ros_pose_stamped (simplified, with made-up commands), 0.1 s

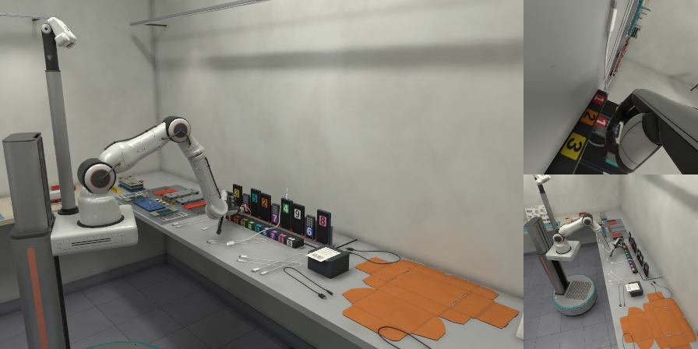R 729 325 854, 91 32 -27, -32 95 4, 0, tips 24 56 155, 27 75 157, 10 64 89, -15 61 79, -32 60 72. Base. Camera 106 -1652 1538, 34 91 -24, 94 -35 -1
pose: {position: {x: 0.7290, y: 0.3252, z: 0.8543}, orientation: {x: -0.118, y: 0.787, z: 0.116, w: 0.594}}
gripper: {position: 0.0000}
thumb: {thumb_x: 0.0241, thumb_y: 0.0565, thumb_z: 0.1548}
index: {index_x: 0.0271, index_y: 0.0746, index_z: 0.1574}
middle: {middle_x: 0.0096, middle_y: 0.0638, middle_z: 0.0887}
ring: {ring_x: -0.0147, ring_y: 0.0612, ring_z: 0.0790}
little: {little_x: -0.0316, little_y: 0.0597, little_z: 0.0720}
base: {forward: 0.0000, left: 0.0000, turn_left: 0.000}

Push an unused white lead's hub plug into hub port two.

pose: {position: {x: 0.7286, y: 0.3251, z: 0.8486}, orientation: {x: -0.117, y: 0.788, z: 0.104, w: 0.595}}
thumb: {thumb_x: 0.0260, thumb_y: 0.0665, thumb_z: 0.1498}
index: {index_x: 0.0289, index_y: 0.0646, index_z: 0.1514}
middle: {middle_x: 0.0096, middle_y: 0.0638, middle_z: 0.0888}
ring: {ring_x: -0.0142, ring_y: 0.0609, ring_z: 0.0793}
little: {little_x: -0.0309, little_y: 0.0596, little_z: 0.0720}
base: {forward: 0.0001, left: -0.0001, turn_left: 0.000}
